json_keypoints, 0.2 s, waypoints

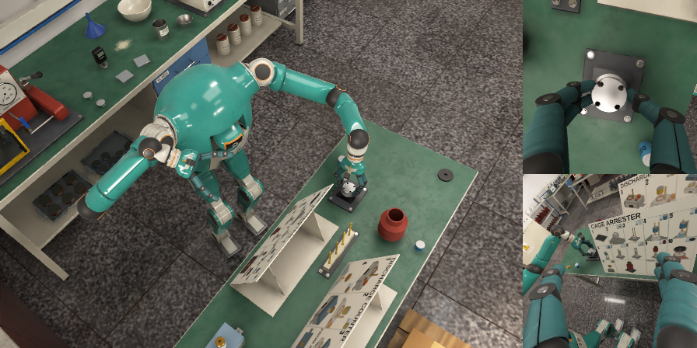R 379 -193 369, 66 56 -51, 41 -83 -38, 126, tips 0 -75 146, 12 74 147, -12 74 147. L 568 227 58, 11 -23 -97, -95 -32 -4, 42, tips 0 30 145, 12 -28 146, -12 -30 146. Base. Camera 1130 -560 1531, -47 33 -82, 66 75 -8
{"right": {"points": [300.1, -260.3, 429.7, 348.7, -132.8, 396.4, 409.0, -253.8, 341.2], "thumb": [0.0, -74.9, 145.6], "index": [11.5, 73.6, 146.7], "middle": [-11.5, 73.6, 146.7]}, "left": {"points": [554.5, 254.2, 173.9, 538.8, 217.1, 56.7, 597.5, 236.9, 59.0], "thumb": [0.0, 30.2, 145.0], "index": [11.5, -28.1, 146.2], "middle": [-11.5, -29.6, 146.2]}, "base": [0.0, 0.0, 0.000]}

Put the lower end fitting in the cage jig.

{"right": {"points": [300.2, -260.6, 429.8, 348.8, -133.0, 396.6, 409.1, -254.1, 341.3]}, "left": {"points": [553.9, 254.3, 170.2, 545.3, 219.6, 53.3, 589.8, 234.6, 55.0], "thumb": [0.0, 14.2, 140.5], "index": [11.5, -15.9, 143.3], "middle": [-11.5, -16.7, 143.2]}, "base": [0.2, 0.2, 0.000]}
